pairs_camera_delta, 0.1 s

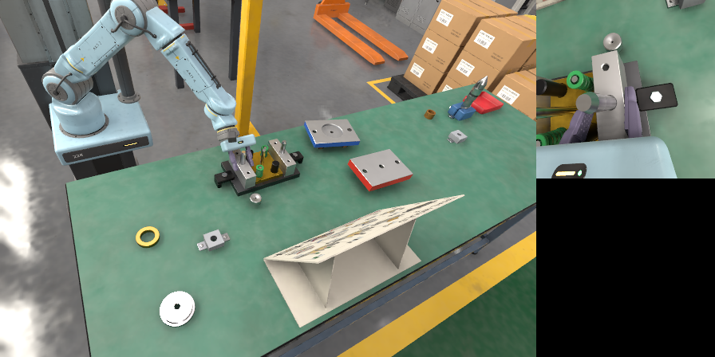R -97 -37 962, 27 96 6, -88 27 -39, 42. Camera 765, 13 -66 -74

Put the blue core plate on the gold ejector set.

position x=-3 y=-12 z=-4
